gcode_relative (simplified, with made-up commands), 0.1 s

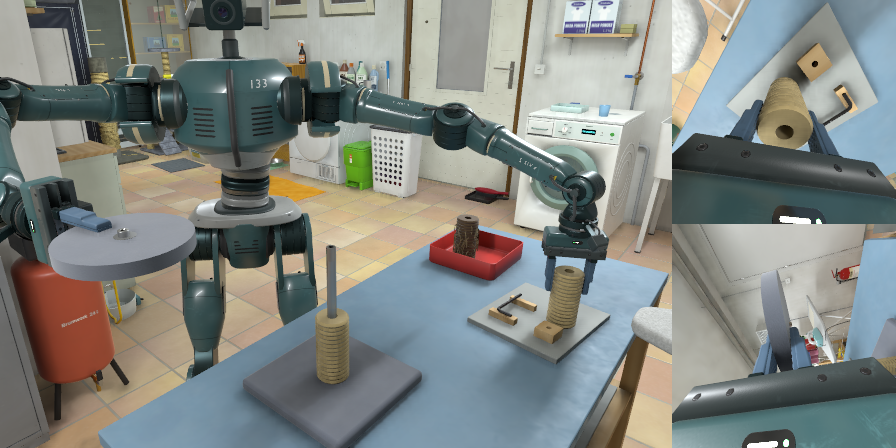R 679 -134 357, 63 78 0, 0 0 -100, 18. L 447 665 97, 0 0 -100, -37 -93 0, 57. Base. Camera 1275 79 587, -92 12 -36, 14 99 -1

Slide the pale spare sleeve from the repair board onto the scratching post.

T1 G91 G1 X0.0 Y0.0 Z0.0 A0.0 B0.0 C0.0 S0.2
T2 G91 G1 X0.2 Y0.1 Z10.9 A0.0 B0.0 C0.0 S47.6
